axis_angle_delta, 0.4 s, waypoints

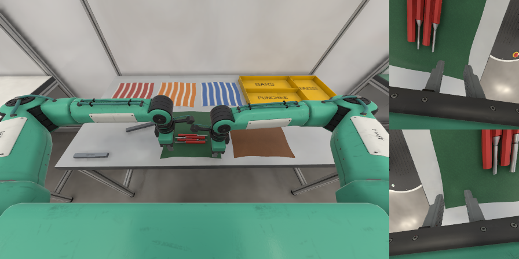R 414 -88 834, 0 0 -100, 100 0 0, 35. L 430 103 860, 0 -1 -100, -100 -1 0, 33. Base. Head 0 52. Camera 130 0 1353, 61 0 -79, 0 -100 0

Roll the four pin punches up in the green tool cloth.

right position: -0.1 0.5 -0.4
left position: -1.6 1.4 -2.2; rotation: 0.71 0.12 0.70 0.7; gripper: 3.6
base: 0.0 0.0 0.0
head: 0.1 0.0
